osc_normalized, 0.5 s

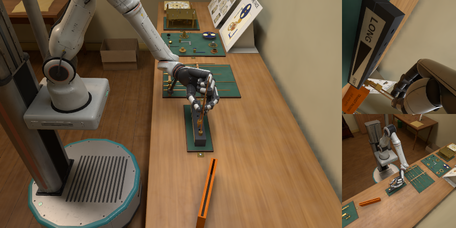R 607 -168 142, -2 -100 -2, 100 -2 -2, 0, tips 21 56 177, 33 75 179, 9 76 178, -15 61 79, -31 59 72. Base. Camera 497 -870 743, 0 74 -67, 100 1 1

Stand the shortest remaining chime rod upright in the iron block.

[-0.004, -0.004, -0.008, -0.016, -0.022, -0.010, 1.00, 0.000, 0.000, 0.000, 0.000, 0.000, 0.000, 0.000, 0.000, 0.000, 0.000, 0.000, 0.000, 0.000, 0.000, 0.000, 0.000, 0.000, 0.000]
